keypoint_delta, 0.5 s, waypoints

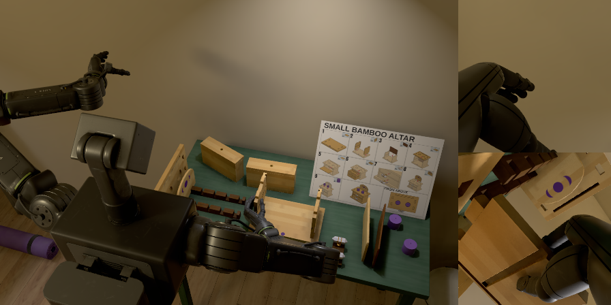R 30 1220 979, 27 -10 96, -95 13 28, 8, tips 13 27 105, 18 48 106, 4 47 105, -11 44 102, -23 43 92. L -381 722 1122, 51 43 74, 71 28 -65, 81, tips 13 10 103, 18 -89 104, 3 -89 105, -11 -90 102, -24 -88 86. Base. Camera 1342, -4 70 71, 100 6 0

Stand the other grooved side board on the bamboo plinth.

R501495500493515504508514499t499514496i499492497m500499499r500497499l499500500 L500500500500500499500500499
